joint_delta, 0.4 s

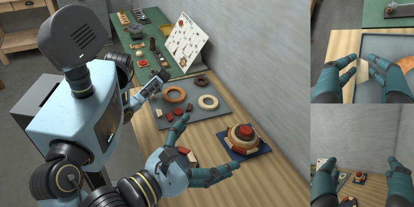R joints 36 36 16 143 -97 78 -72, 398 -153 607, 65 76 -7, 75 -65 -11, 112, tips 19 -66 131, 19 66 131, -19 66 131, -19 -66 131. L joints -8 -7 59 113 -28 -97 148, 114 554 66, -42 32 -85, 81 56 -18, 24, tips 19 20 131, 19 -20 131, -19 -21 132, -19 23 132. Torso joints 821. Base. Camera 354 -407 984, -15 68 -72, 98 20 -2

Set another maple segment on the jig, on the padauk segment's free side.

R499500500500500500500500 L502514458534497475443501t500500500i500499500m500504498r500494498 B500500500
